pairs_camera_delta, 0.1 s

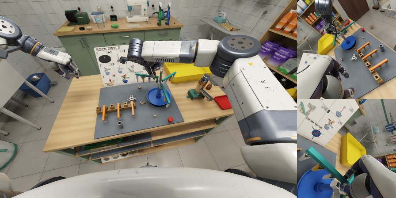R 35 -138 597, 34 66 66, 28 -75 60, 0, tips 15 36 124, 16 56 126, 6 45 63, -10 43 56, -22 42 51. L -381 -112 494, 0 62 78, -98 16 -12, 14, tips 15 -26 124, 15 -68 126, 6 -43 74, -10 -40 66, -21 -39 59. Camera 596, 0 -63 -78

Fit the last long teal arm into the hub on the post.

R: position x=+0 y=+0 z=+0 rotation rx=+0.3 ry=+0.0 rz=-0.1 thumb thumb_x=+4 thumb_y=+29 thumb_z=-14 index index_x=+7 index_y=-31 index_z=-17 middle middle_x=+0 middle_y=+0 middle_z=+1 ring ring_x=+0 ring_y=-1 ring_z=+0 little little_x=+0 little_y=+0 little_z=+0 | L: position x=+0 y=+0 z=+0 grip=-1 thumb thumb_x=+0 thumb_y=+0 thumb_z=+0 index index_x=+0 index_y=+0 index_z=+0 middle middle_x=+0 middle_y=+0 middle_z=-1 ring ring_x=+0 ring_y=+0 ring_z=+0 little little_x=+0 little_y=+0 little_z=+0
